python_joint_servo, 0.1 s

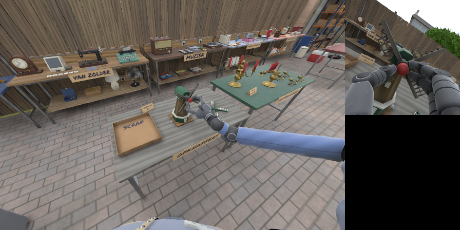R joints 62 56 -96 121 33 -27 120, 831 -106 275, 86 51 -1, 45 -76 47, 29, tips 0 -26 176, 15 25 178, -15 25 178. Torso joints 651. Base. Camera 139 -3 772, 73 4 -68, 5 -100 0
arm.servo_j([1.090, 0.973, -1.668, 2.104, 0.569, -0.474, 2.101])
arm.gripper.move(0.029)
arm.move_thumb(0.000, -0.026, 0.176)
arm.move_index(0.015, 0.025, 0.178)
arm.move_middle(-0.015, 0.025, 0.178)
torso.move(0.651)
base.move(0.000, 0.000, 0.000)

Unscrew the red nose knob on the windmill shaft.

arm.gripper.move(0.022)
arm.move_thumb(0.000, -0.022, 0.176)
arm.move_index(0.015, 0.021, 0.178)
arm.move_middle(-0.015, 0.021, 0.178)
